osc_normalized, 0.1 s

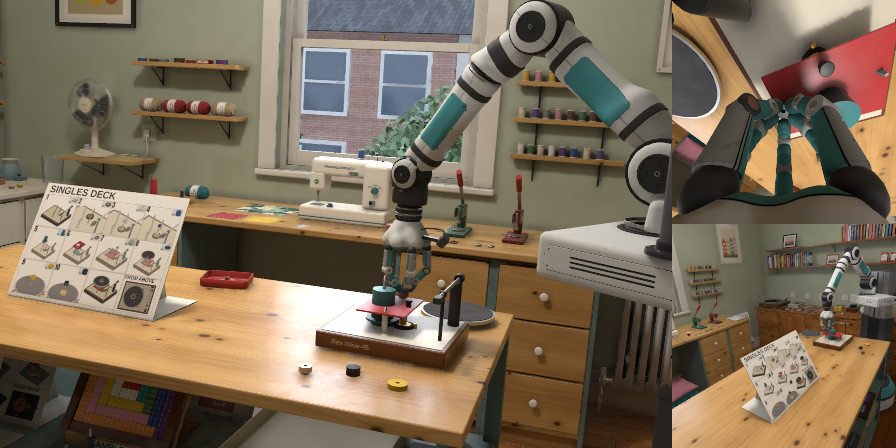R 579 105 116, 0 0 -100, 73 68 1, 13, tips 0 -15 146, 14 -5 147, 9 10 146, -9 12 147, -14 -5 147. Base. Camera -571 1287 538, 75 -64 -17, -64 -77 5

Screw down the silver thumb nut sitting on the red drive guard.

[0.000, 0.000, 0.000, 0.001, -0.003, -0.318, 0.80, 0.000, 0.000, 0.000, 0.000, 0.000, 0.000, 0.000, 0.000, 0.000, 0.000, 0.000, 0.000, 0.000, 0.000, 0.000, 0.000, 0.000, 0.000]
